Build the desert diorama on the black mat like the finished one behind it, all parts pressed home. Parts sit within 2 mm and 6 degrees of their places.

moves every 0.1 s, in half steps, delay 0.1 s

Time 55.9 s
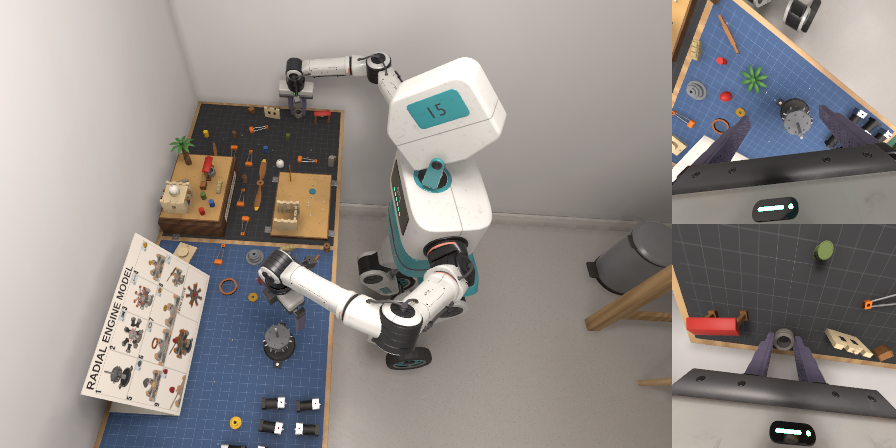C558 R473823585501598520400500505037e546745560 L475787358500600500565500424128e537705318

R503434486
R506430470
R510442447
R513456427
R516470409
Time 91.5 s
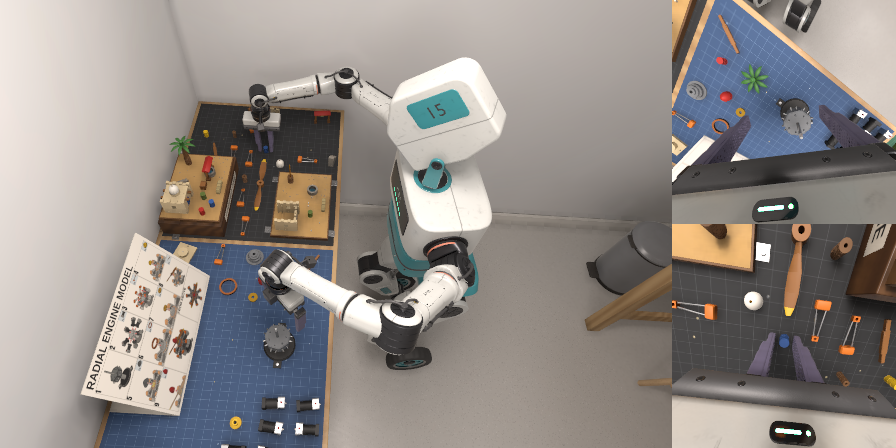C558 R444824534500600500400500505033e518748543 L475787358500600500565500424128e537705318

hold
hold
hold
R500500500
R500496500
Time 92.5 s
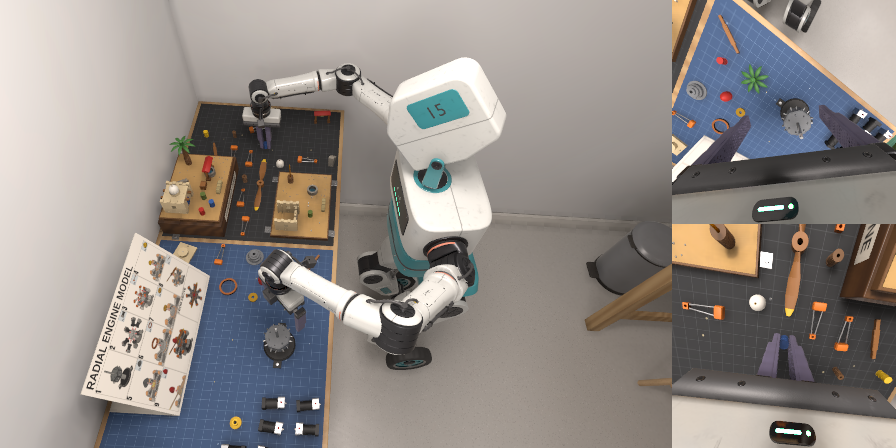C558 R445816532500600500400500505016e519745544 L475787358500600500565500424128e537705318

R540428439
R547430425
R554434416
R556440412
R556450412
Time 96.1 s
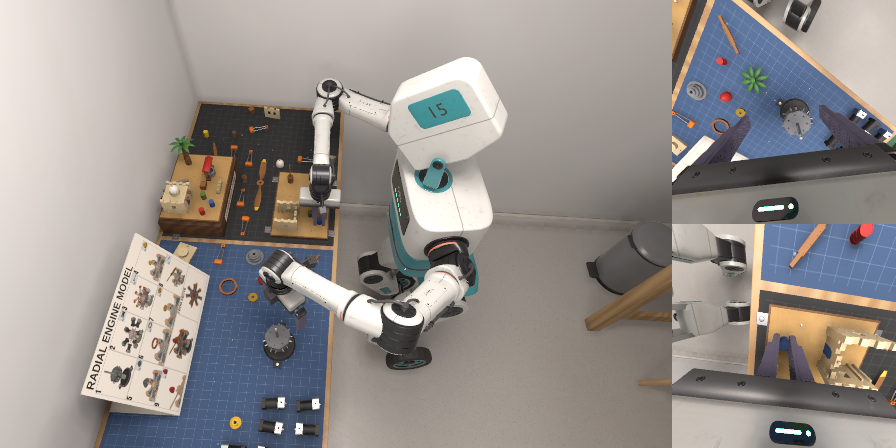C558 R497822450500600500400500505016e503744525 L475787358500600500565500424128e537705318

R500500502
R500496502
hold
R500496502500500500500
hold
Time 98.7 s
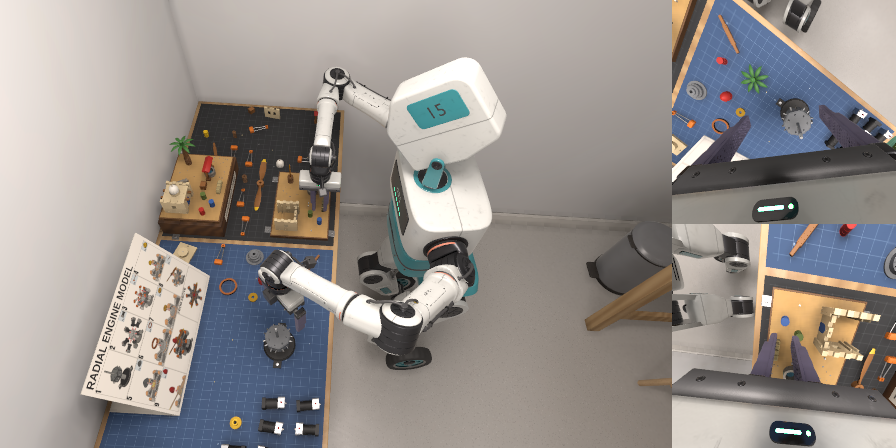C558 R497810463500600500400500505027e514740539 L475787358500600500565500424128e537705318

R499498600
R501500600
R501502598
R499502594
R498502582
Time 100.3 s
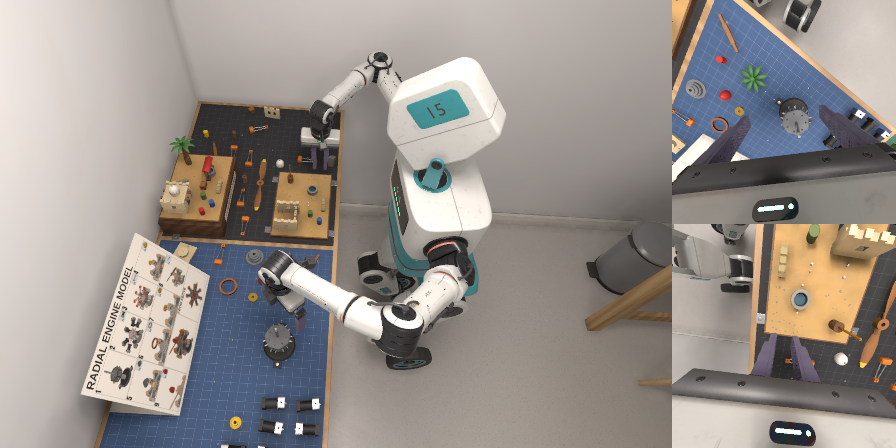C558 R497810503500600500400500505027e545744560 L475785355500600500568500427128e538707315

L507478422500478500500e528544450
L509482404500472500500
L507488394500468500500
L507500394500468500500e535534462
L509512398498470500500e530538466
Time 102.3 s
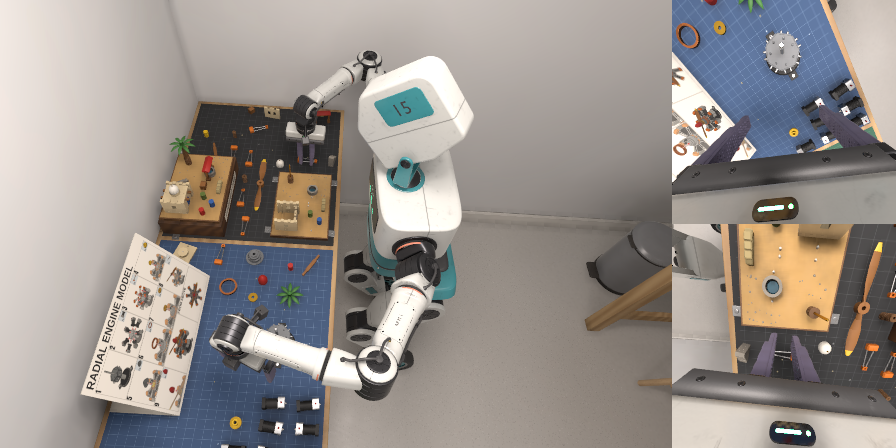C558 R482810509500600500401500512027e537744562 L449787321500600500589500454128e526722300

B541499477
B527500485
R502498498 L504498496 B511500494
hold
hold
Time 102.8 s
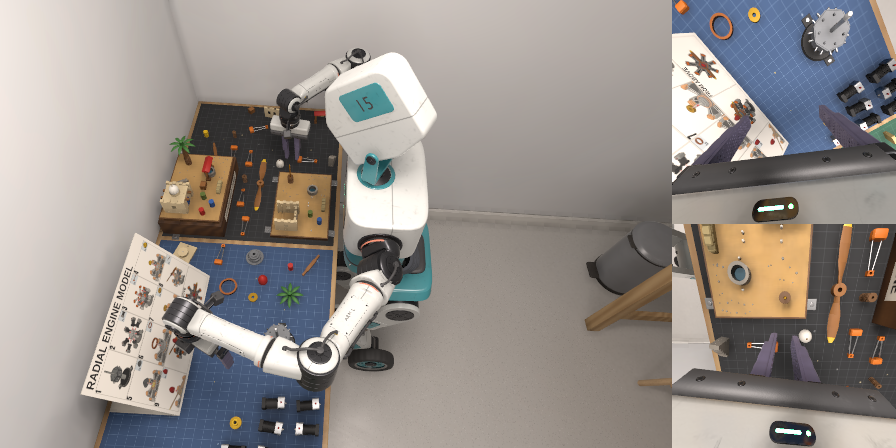C558 R471810514500600500402500518027e528744564 L427787329500600500586500449128e498722305

hold
R498500500
hold
hold
R495500514
R488500531500500500540
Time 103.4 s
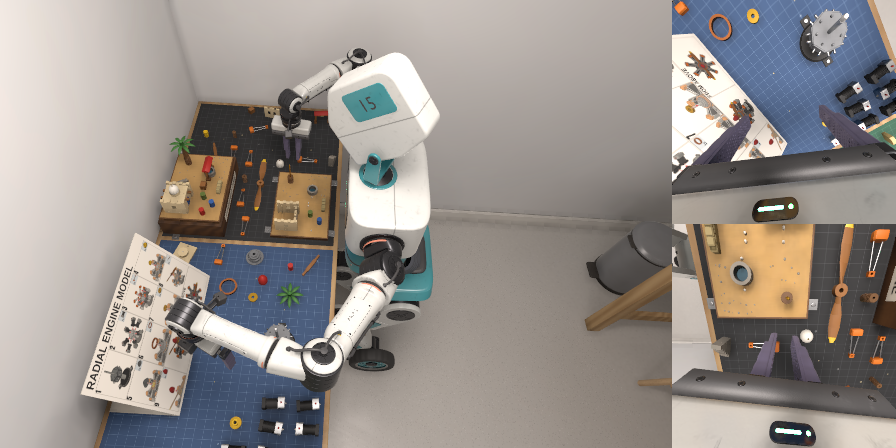C558 R472810514500600500402500518027e528744564 L428787328500600500586500449128e499722304

R480500557500502500540
R473498576500502500540
R468498592500500500540
R463498602500500500525
R461498606
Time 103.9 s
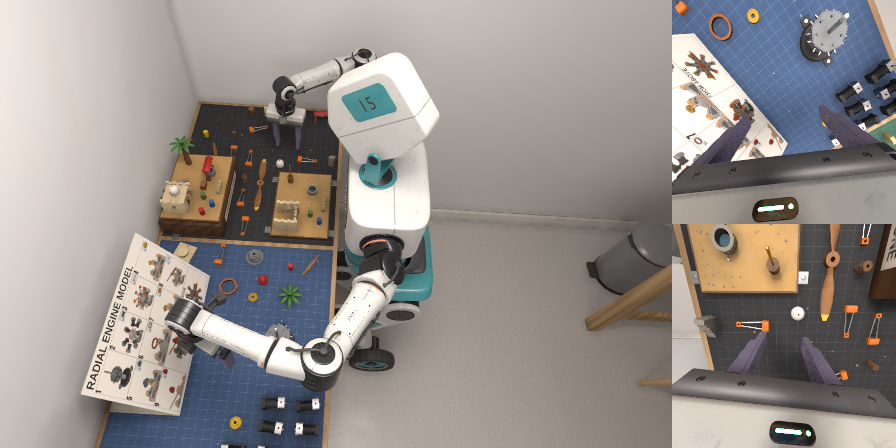C558 R465809533500600499402500519080e533745565 L428787328500600500586500449128e499722304

R460498608502502500500
R460498608
R461498606
R461498604
R463498600e463494491
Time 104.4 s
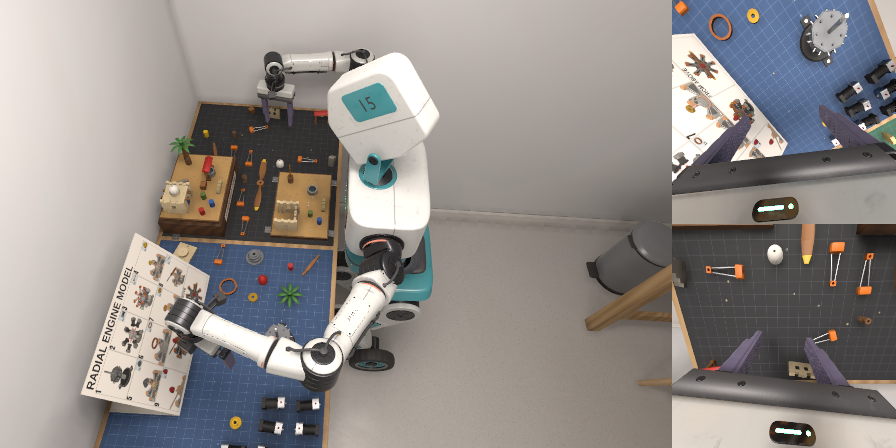C558 R455809559501600499402501520080e530745565 L428787328500600500586500449128e499722304

R468498584e465490492 Le500496502
R473498566504502502500
R481498543
R488498523
R495500512
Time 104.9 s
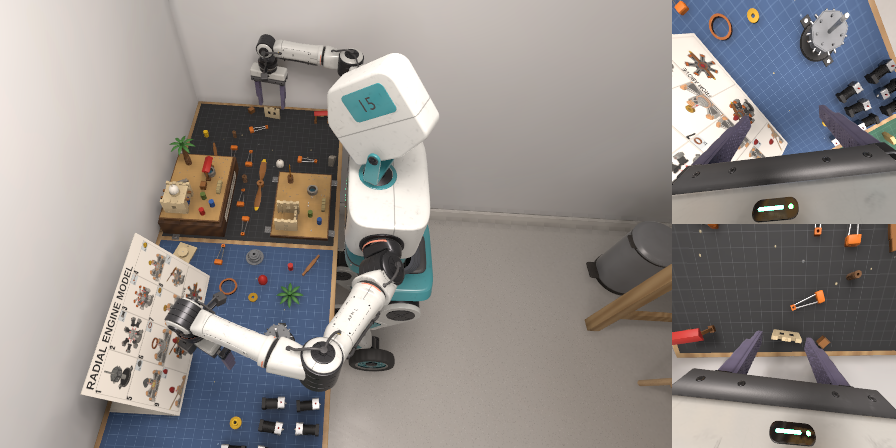C558 R448808579500600499402500521080e521743562 L428787328500600500586500449128e499722304

hold
hold
hold
R500510500
R498520500
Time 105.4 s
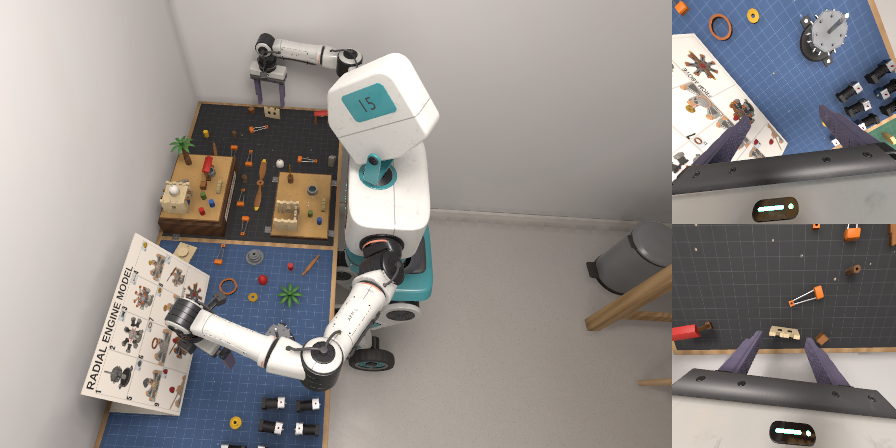C558 R447809581500600500402500521080e520743562 L428787328500600500586500449128e499721304

R498536498
R498546498
R500544498
R500534500
R500522500
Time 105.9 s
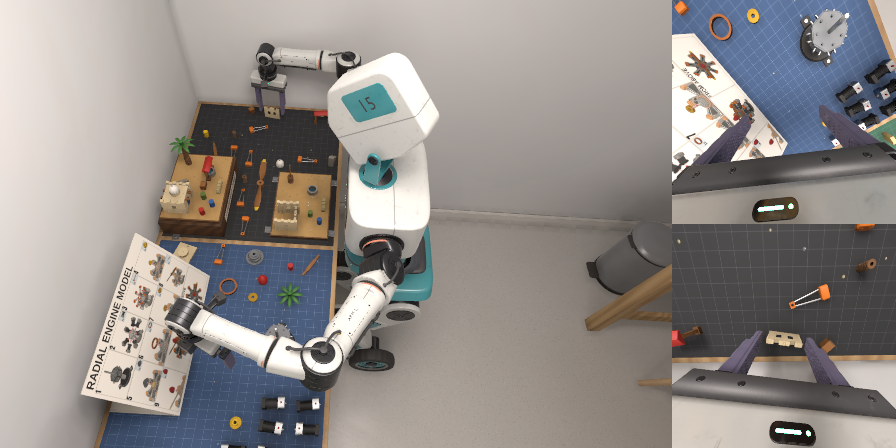C558 R447819581500600500402500521080e520746562 L428787328500600500586500449128e499721304

R500512500500500500475
R500504500
hold
hold
hold
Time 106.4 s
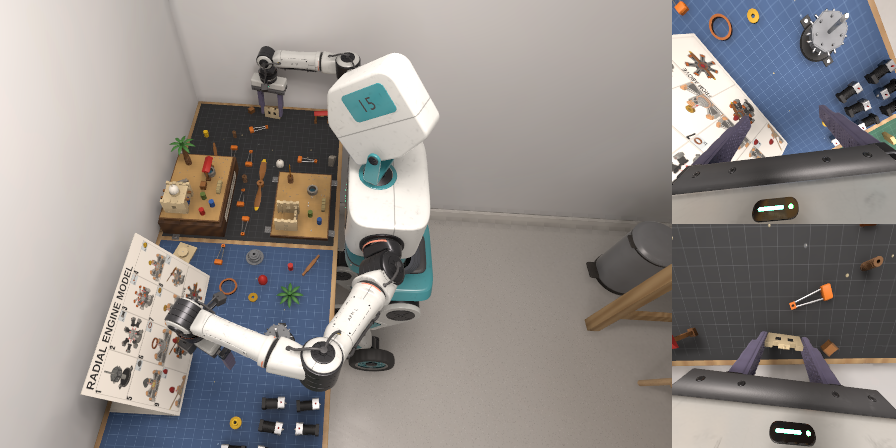C558 R447821581500600500402500521062e519746562 L428787328500600500586500449128e499722304

hold
R500496498
R503478490500508500490
R508456478500520500500
R515442463500534500500
R520440449500544500500
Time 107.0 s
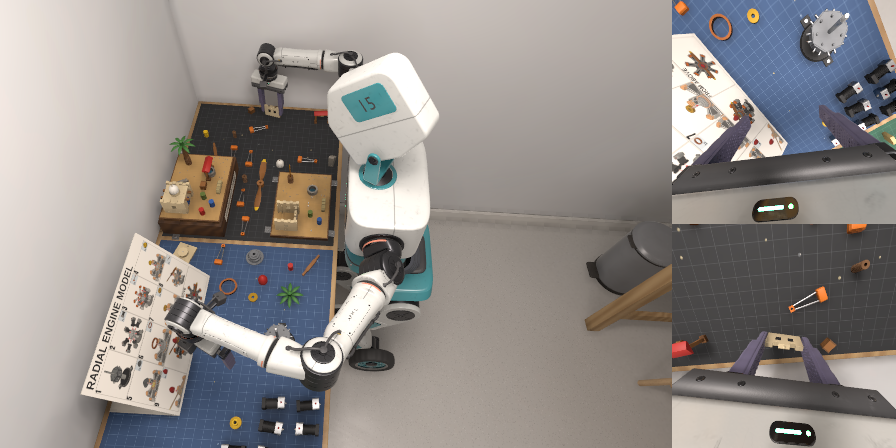C558 R449813576500600501406500535062e523745563 L428787328500600500586500449128e499721304

R522450437498554500500
R527462430498562500500
R527476426498566500500
R527488426498566500500
R527500426498566498500
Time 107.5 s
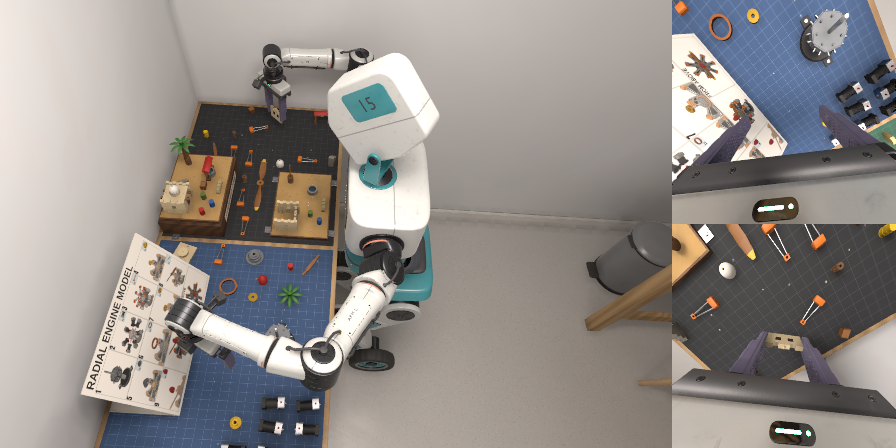C558 R456804557499600501439499579062e531744565 L428787328500600500586500449128e499721304

R527510428498564498500
R525522430498564500500
R525532434498562500500
R522546443498552500500
R517554455498540500500
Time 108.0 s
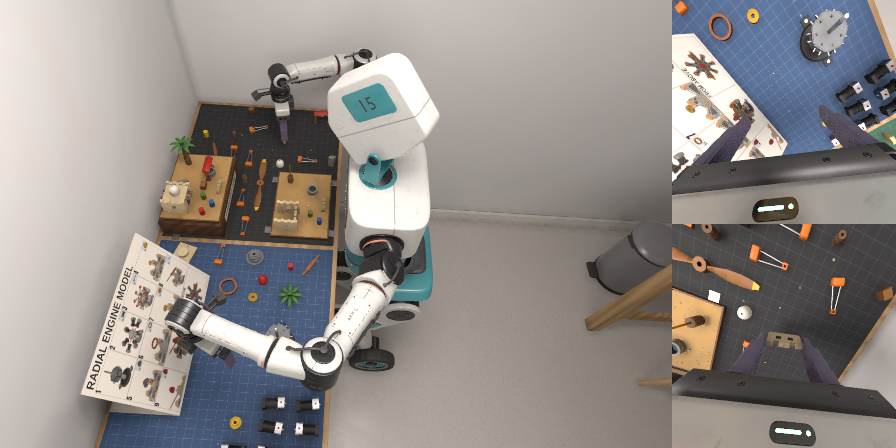C558 R462809541500600501487499599062e533745565 L428787328500600500586500449128e499721304

R510548471498526500500
R505534482498516500500
R503516492
hold
R500500500
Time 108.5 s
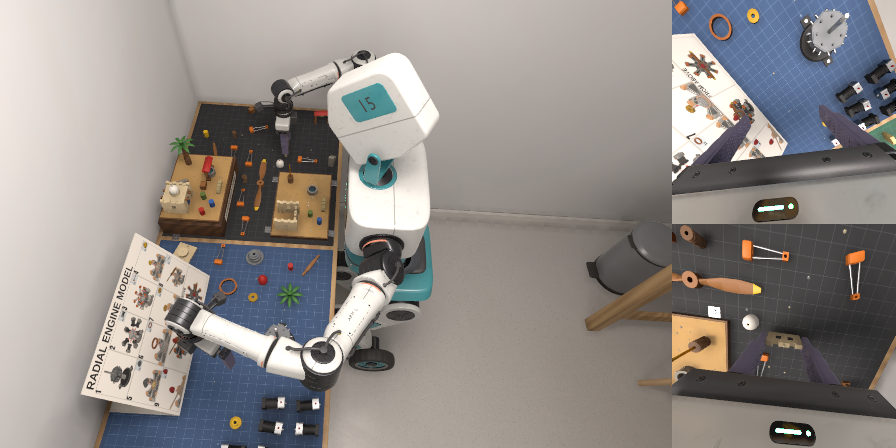C558 R464819535500600500505500600062e533746565 L428787328500600500586500449128e499721304

hold
hold
hold
hold
R500502500
R500506500
hold
hold
hold
R500500500500500500511
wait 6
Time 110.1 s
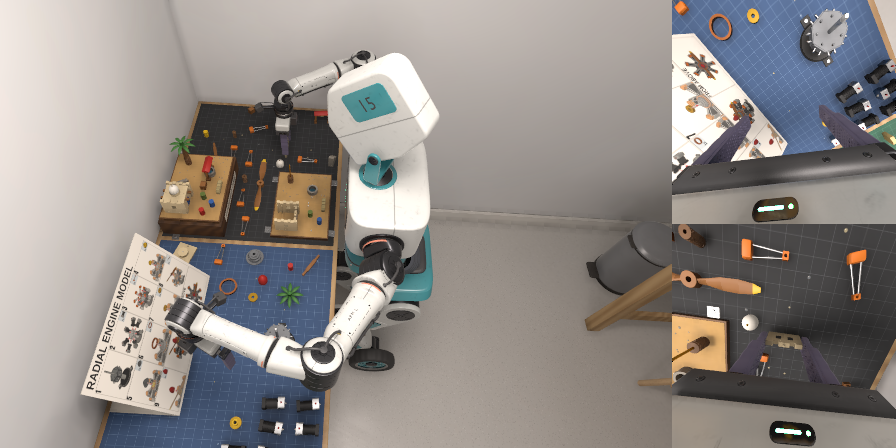C558 R464819535500600500505500600062e533746565 L428787328500600500586500449128e499722304

hold
hold
hold
R500492500
R500478500
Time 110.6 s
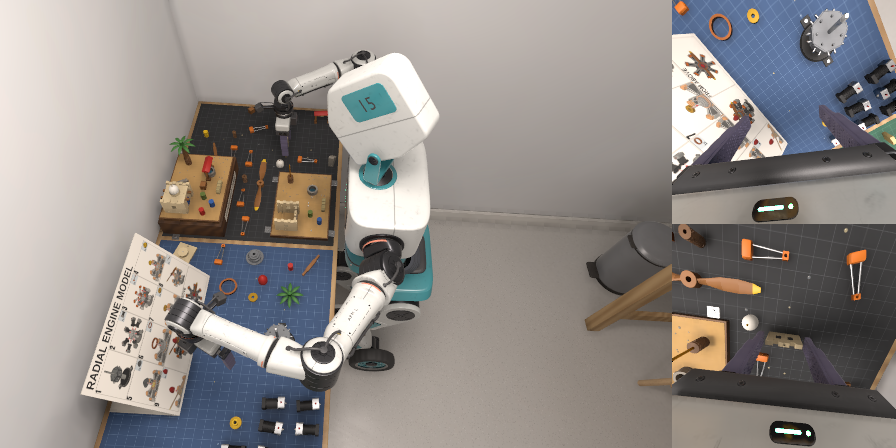C558 R464819535500600500505500600073e533746565 L428787328500600500586500449128e499722304

R500466500
R500460500
R500462500500496500500
R500468500500488500500
R500478500502476498460
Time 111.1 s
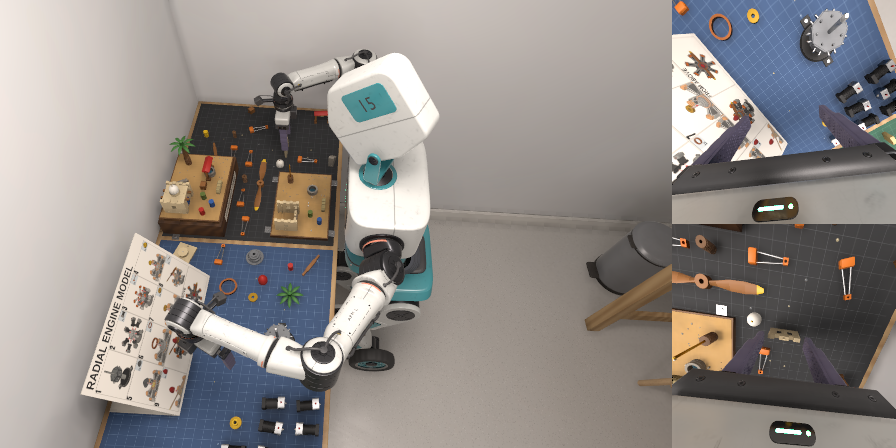C558 R464811535500600500504500600073e533745565 L428787328500600500586500449128e499721304

R500486500502464498460e496492498
R500490500500452500460e500492500 Le500504498
R500494500500444500462e502496500
R500498500500440500500
R500500500500438500500
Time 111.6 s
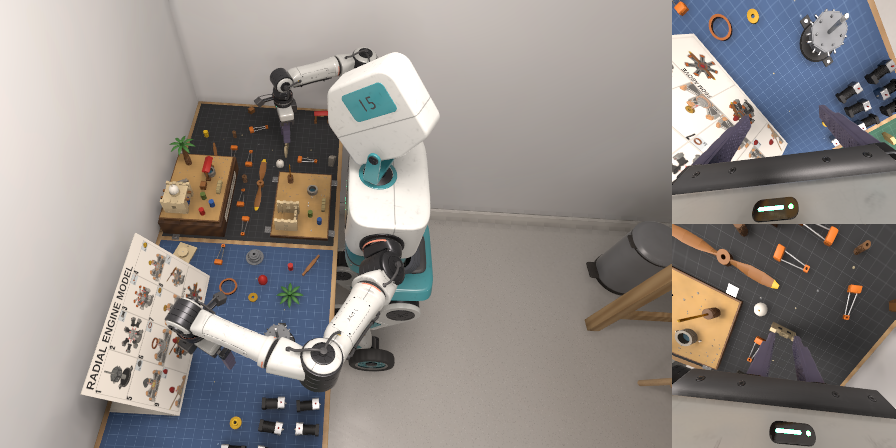C558 R464807535500600501467499595033e532744565 L428787328500600500586500449128e499722304

R500502500500438500500
R500502500500438500500
R500504500500438500500
R500504500500438500500
R500504500500440500500
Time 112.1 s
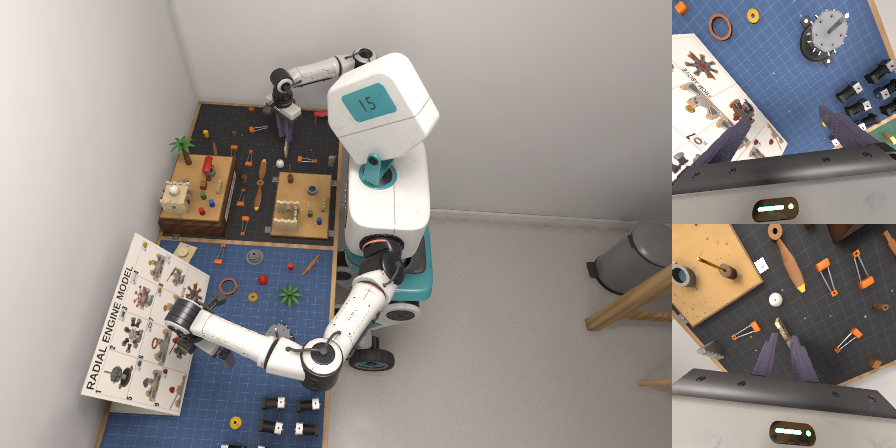C558 R464807535500600500421500561025e533744565 L428787328500600500586500449128e499722304

R500504500500442500500
R500504500500448500500
R500502500500456500500
R500502500500468500500
R500502500500482500500
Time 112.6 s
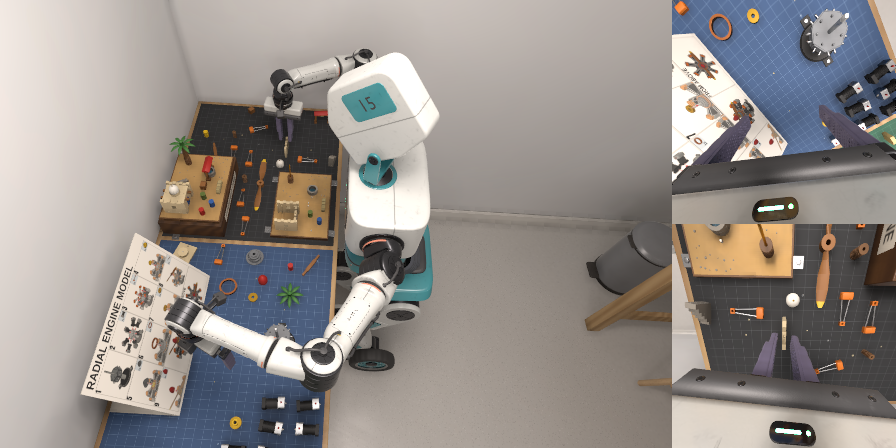C558 R464808535500600500401500514025e533745565 L428787328500600500586500449128e499722304

R500500500500490500500
hold
R500500500
hold
hold
R500512500
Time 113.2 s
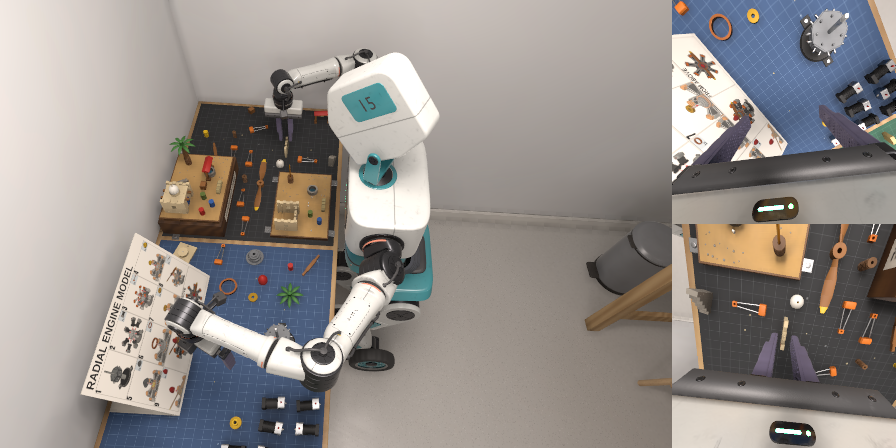C558 R464808535500600500400500505025e533745565 L428787328500600500586500449128e499722304

R500526500
R500544500
R500556500
R500554500
R500542500
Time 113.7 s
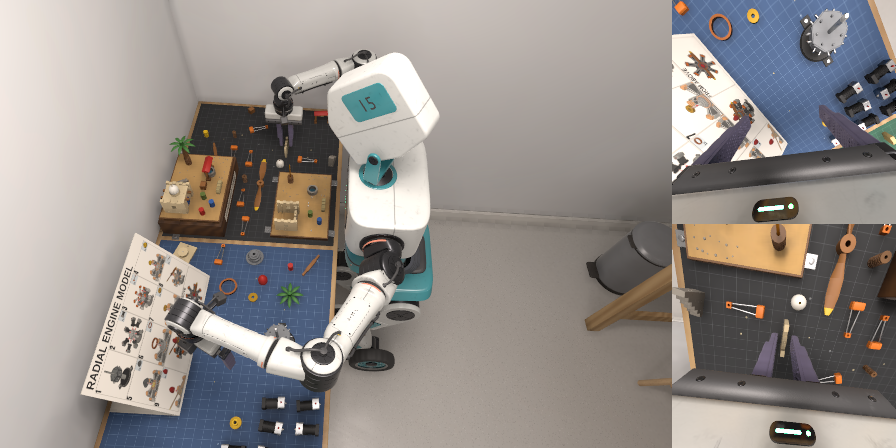C558 R464819535500600500400500505025e533746565 L428787328500600500586500449128e499722304

R500528500
R500516500500500500476
hold
hold
R500500500
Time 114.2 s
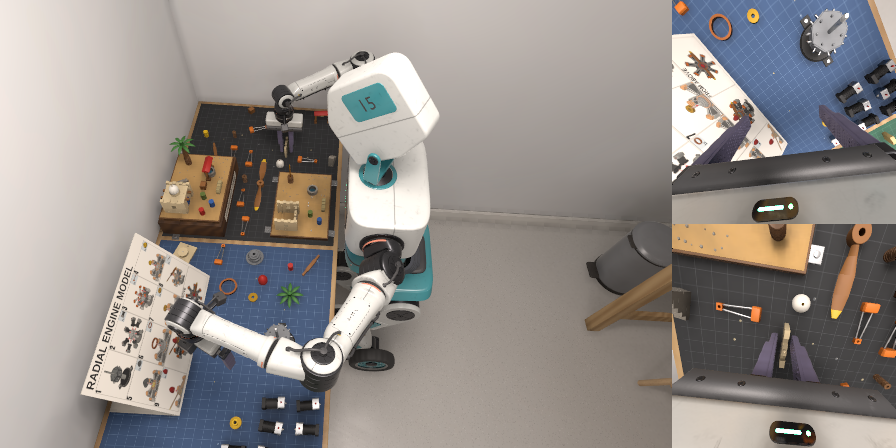C558 R464824535500600500400500505025e532747565 L428787328500600500586500449128e499722304

hold
hold
R500498500
R500484500
R500466498
R501450486500504500500
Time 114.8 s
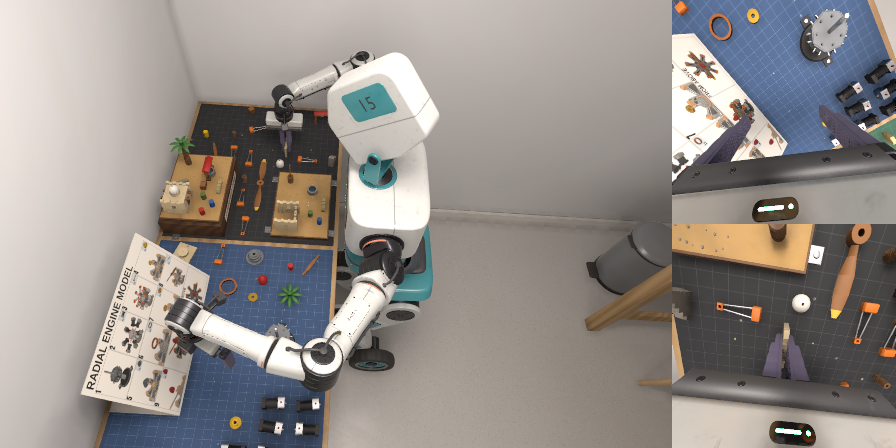C558 R464823535500600500400500505007e532747565 L428787328500600500586500449128e499722304

R500440472500506500500e488484499 Le500500500
R499432452500510500500
R499428434500514498500
R500430418500516498500
R499432406498518500500
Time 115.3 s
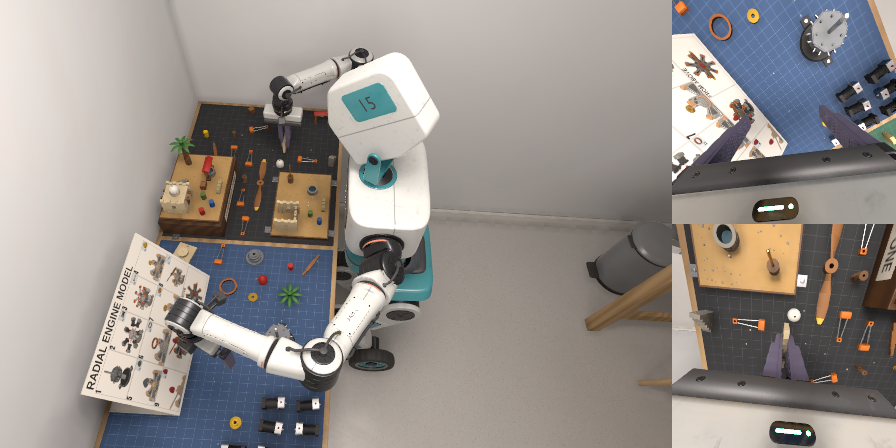C558 R464806525500600500401500512007e528743564 L428787328500600500586500449128e499722304

R501438404498518500500
R501448404500518498500
R499464404500518498500e424470465
R497480404498520500500e431470461
R499494404498520502500
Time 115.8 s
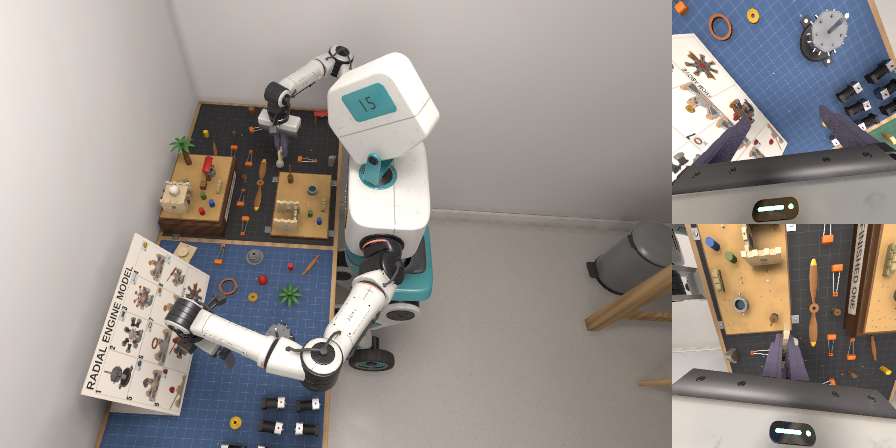C558 R464791499500600501404500529007e509737557 L428787328500600500586500449128e499722304

R501506404498520500500
R499514404498520500500
R499520404498520500500
R499526406498518500500
R498528412498516502500
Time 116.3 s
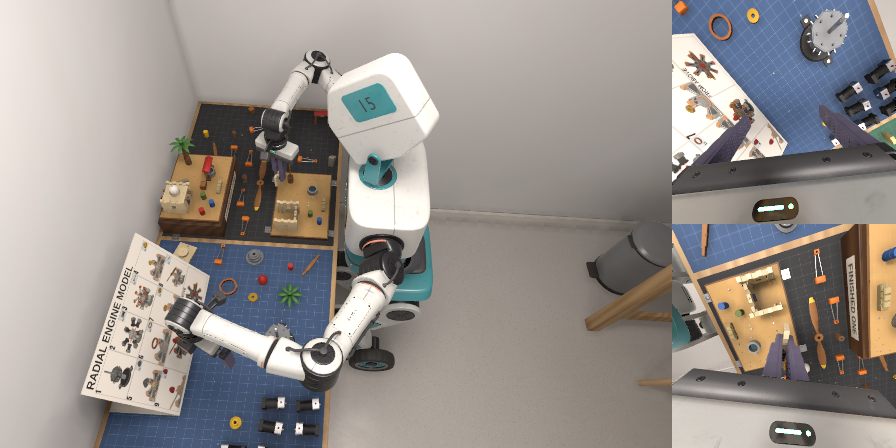C558 R464793473500600501411500546007e489733543 L428787328500600500586500449128e499722304

R499528424498514502500e456496443
R500528442500512500500
R501526462500508500500
R500522478498504500500
R499516490
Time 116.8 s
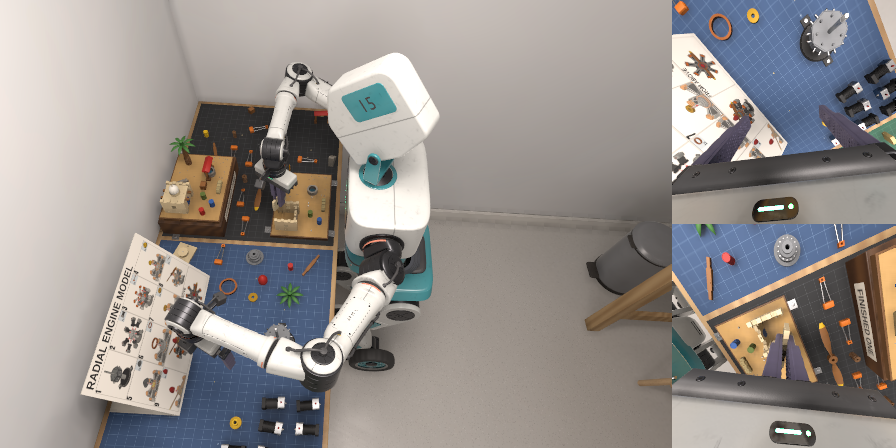C558 R464800454500600501417500556007e478733528 L428787328500600500586500449128e499722304

R500512498
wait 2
R500500500
hold
R500502500
R500506500
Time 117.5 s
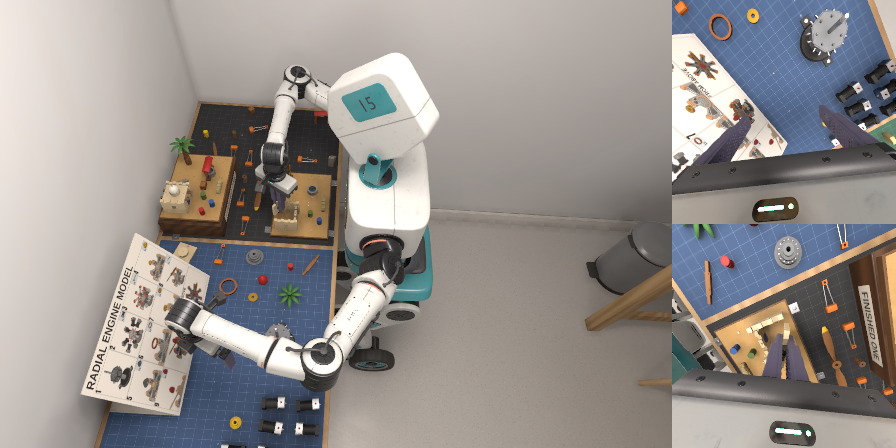C558 R464803453500600500418500557007e477734527 L428787328500600500586500449128e499722304

R500510498
R498512498
R498512498500494502500
R496508500500478502500
R492504501500462500500
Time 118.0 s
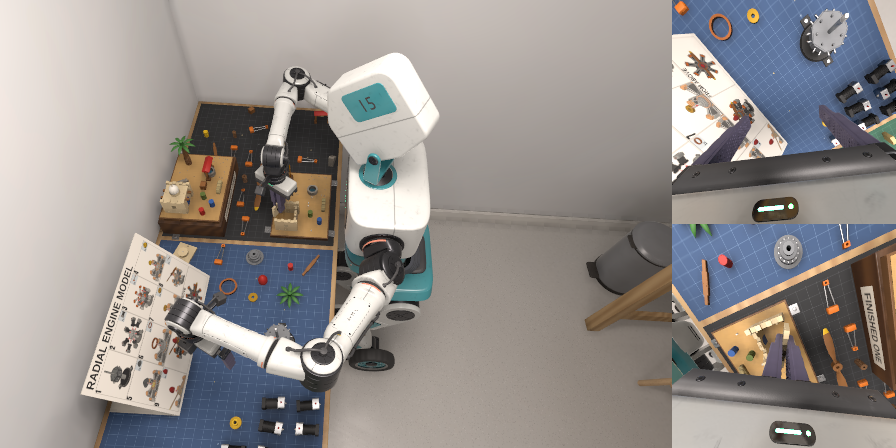C558 R464806453500600500417500555007e477736527 L428787328500600500586500449128e499722304

R492500501500454500500
R498500500500452500500
R500500500500452500500
R500500500500454500500
R500504502500472500500
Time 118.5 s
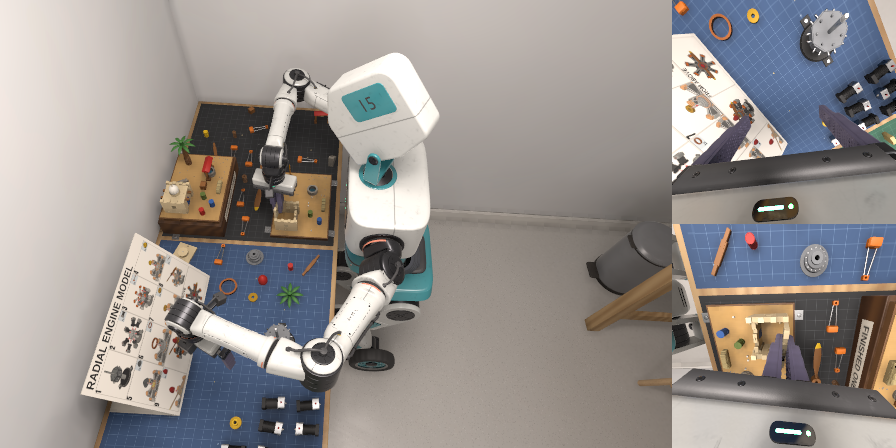C558 R463806453500600500401500513007e476738527 L428787328500600500586500449128e499722304

R494510504
R494516504
R496520504
R498520504
R500520504
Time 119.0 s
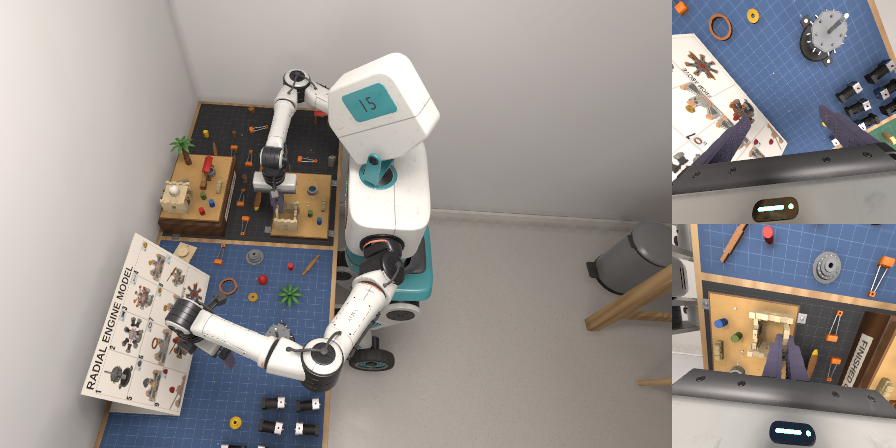C558 R463808453500600499400500505007e477739527 L428787328500600500586500449128e499722304

hold
hold
hold
R502520506
R501532508
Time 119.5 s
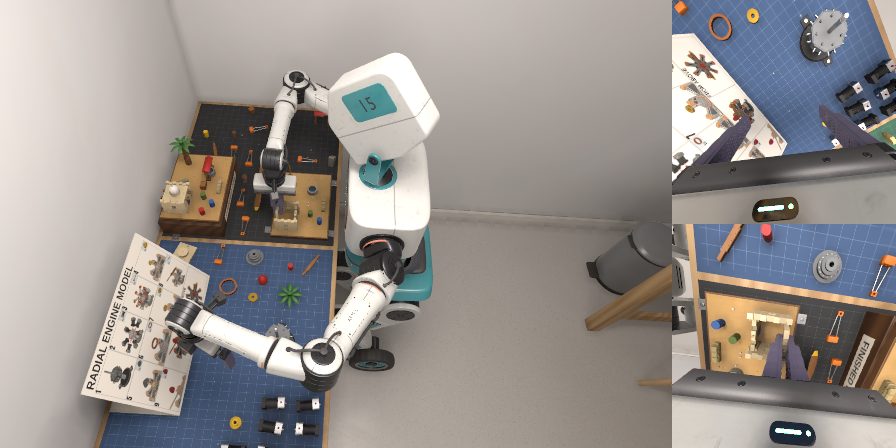C558 R462809453500600499400500505007e476739527 L428787328500600500586500449128e499722304

R501536508
R501538508
R501540508
R502540506
R502538506
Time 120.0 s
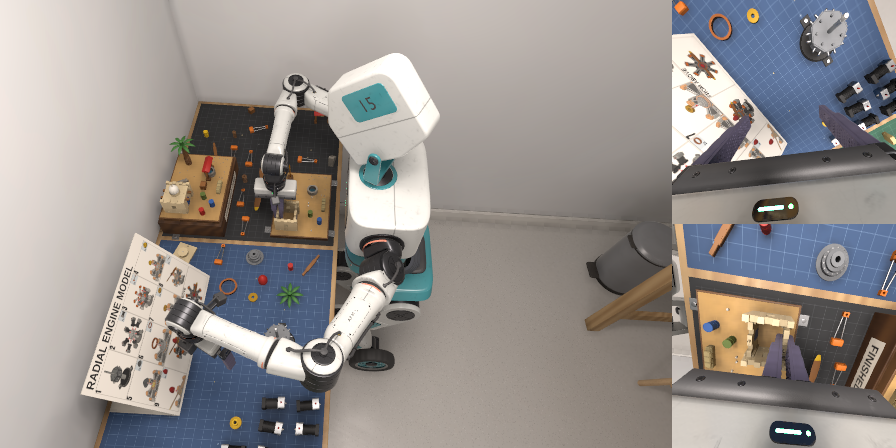C558 R462817453500600499400500504007e476744527 L428787328500600500586500449128e499722304

R502538506e500510500
R502538506
R502538506
R502540506
R502538506
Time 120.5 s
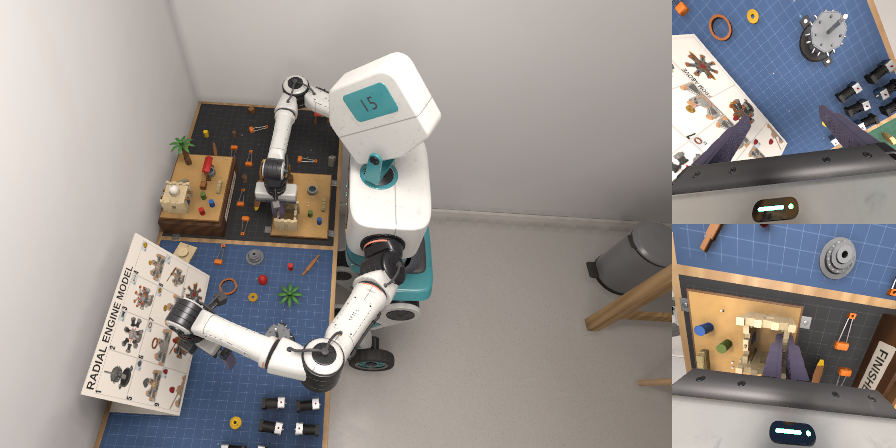C558 R462821453499600500400499505007e476744527 L428787328500600500586501449128e499722304

R502524504
R502508502
R502506500
R502504500
hold
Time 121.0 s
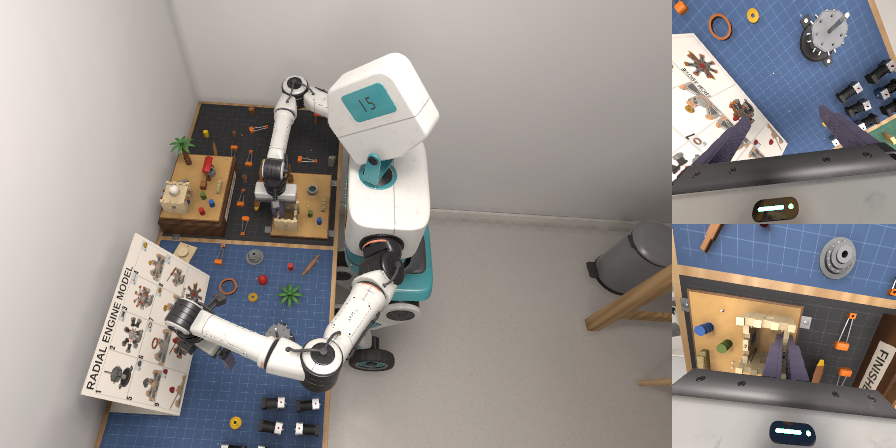C558 R462821453500600500400500505007e476744527 L428787328500600500586500449128e499722304

hold
R500500500500500500500
hold
hold
hold
R500500500500500500511
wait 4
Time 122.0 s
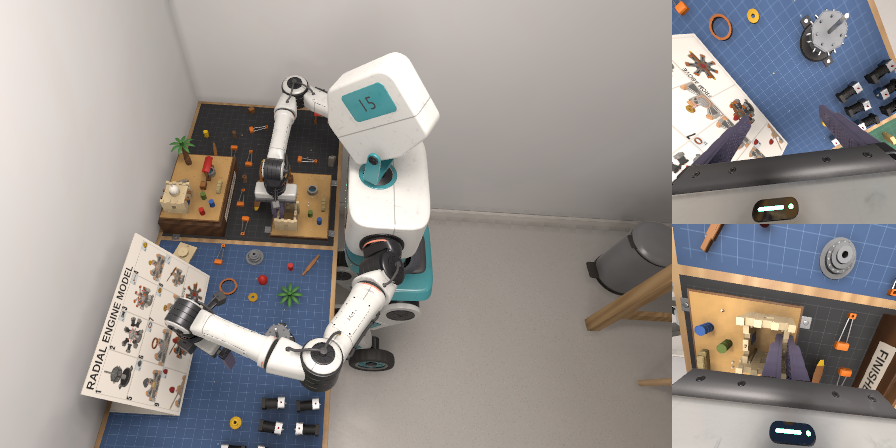C558 R462821453500600500400500504018e476744527 L428787328500600500586500449128e499722304

hold
R500498500
R500480500
R502456500
R502436500
R500428502
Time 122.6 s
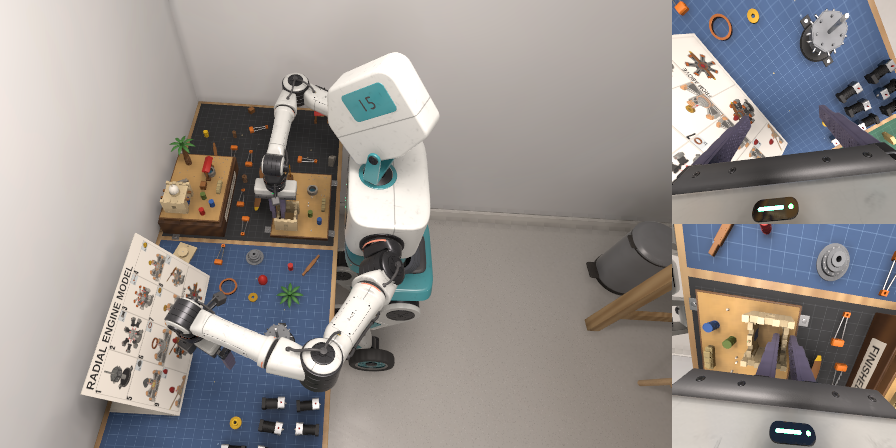C558 R463814453500600499400500504018e476742527 L428787328500600500586500449128e499722304

R495438508500508498500
R487454517500516498515
R474472532500528500500
R463486548502540500500
R454500559502550500500
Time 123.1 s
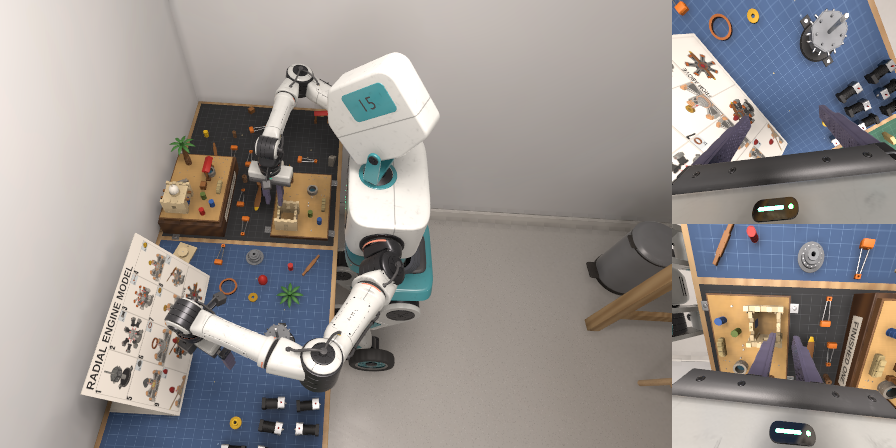C558 R459801458500600499402500520033e479735530 L428787328500600500586500449128e499722304

R447508566500556500500
R445516570500560500500
R445522570500560500500
R445528570500560500500
R445530570500560502500e517508519
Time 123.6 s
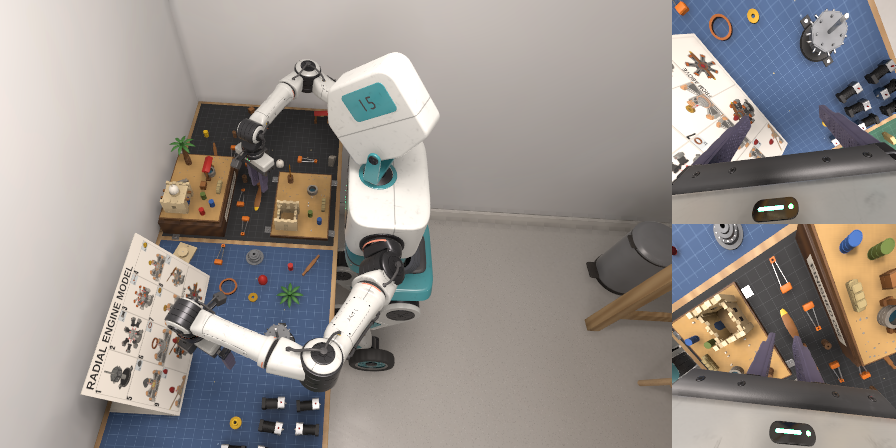C558 R443806478501600499431501572033e486739540 L428787328500600500586500449128e499722304

R445530570502558502500
R447528566502556500500
R456528557500548500500
R465524546500538502500
R476518530502526502500
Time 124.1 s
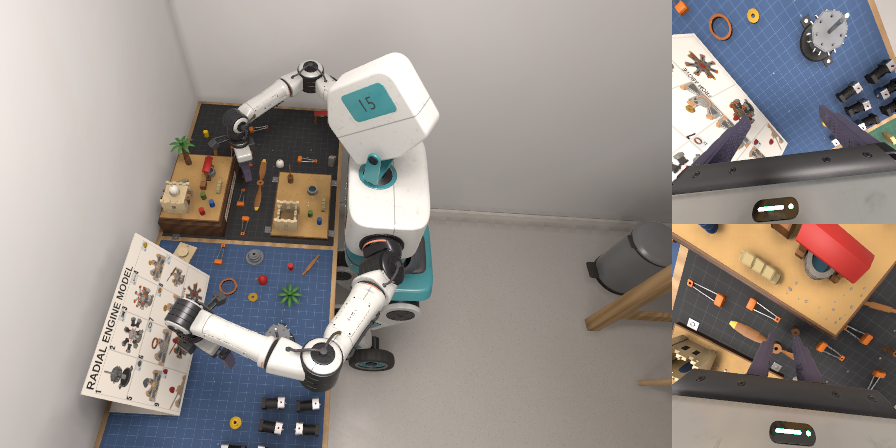C558 R430813495500600499472501596033e488741542 L428787328500600500586500449128e499722304

R485510519502516500500
R493506508
R498502502
R500500500500500502500
hold
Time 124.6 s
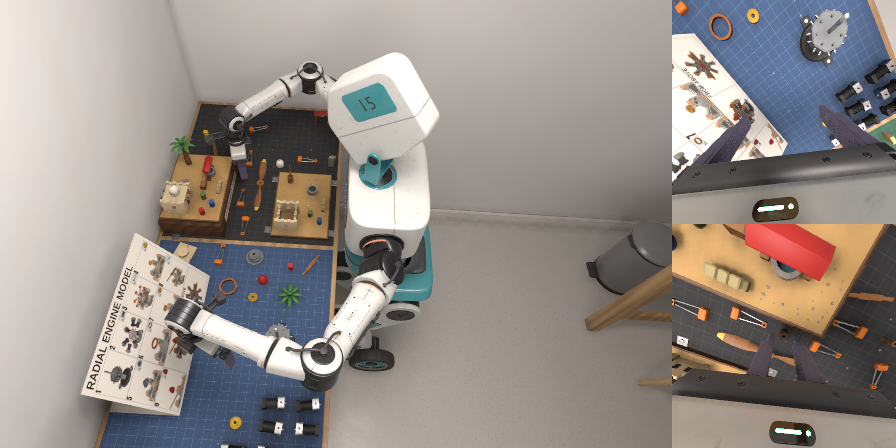C558 R428815497500600500479500598033e488742542 L428787328500600500586500449128e499722304

R500500500
R498510498
R498524498
R498536498
R500540498
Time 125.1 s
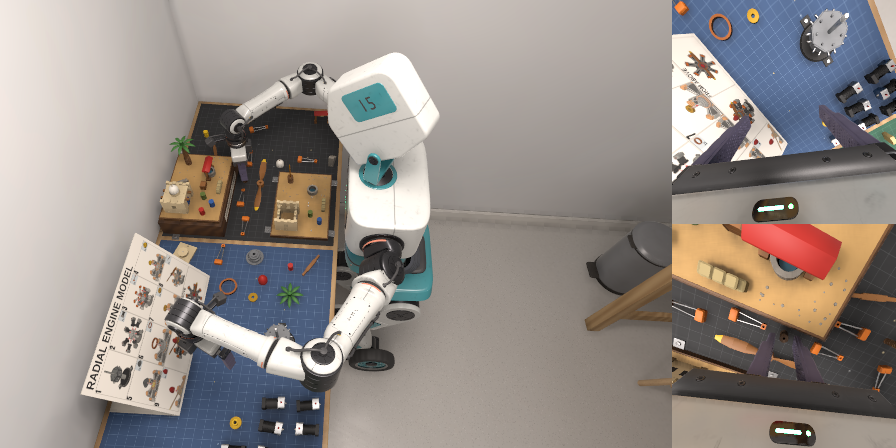C558 R427819497500600500479500598033e487744542 L428787328500600500586500449128e499722304

R500532500
R500520500500500500476
R500510500
hold
hold
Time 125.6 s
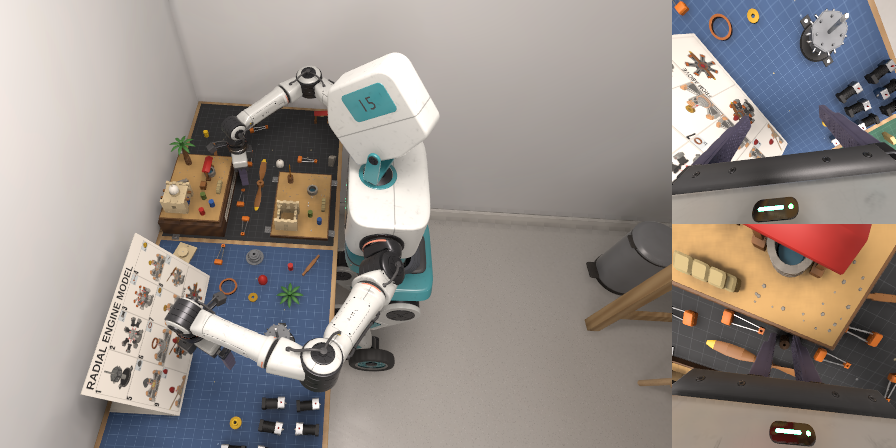C558 R427824497500600500479500598019e487746542 L428787328500600500586500449128e499722304

hold
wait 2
R500484500
R502464500
R512448501
R526438500
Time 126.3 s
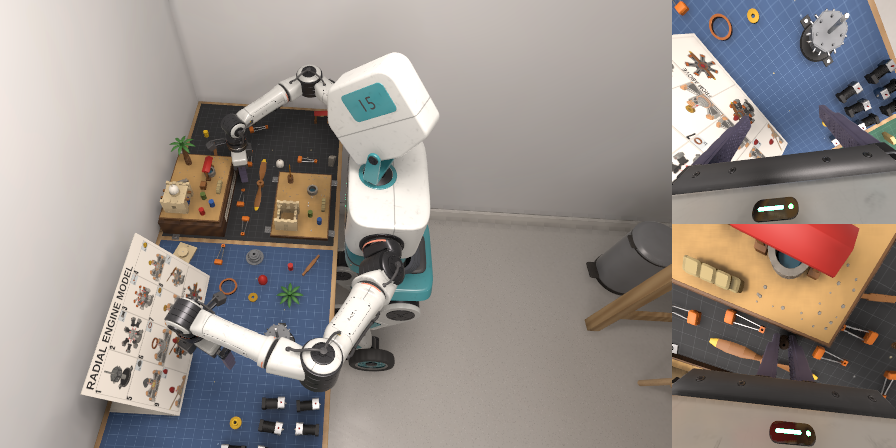C558 R428819497500600500479500598017e488744543 L428787328500600500586500449128e499722304

R548432497
R570432497e538466531
R586434496
R599438495
R603446495
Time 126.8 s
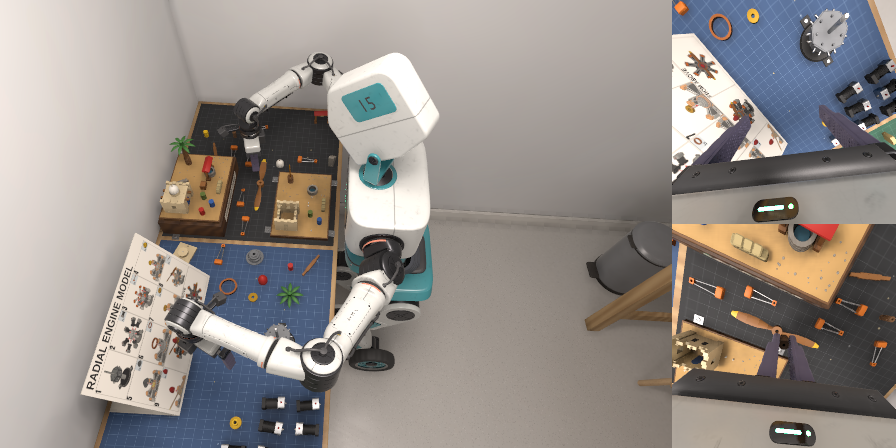C558 R445801496499600500479500598017e499736551 L428787328500600500586500449128e499722304

R600456497
R586470498
R570486497
R546500497
R528508498
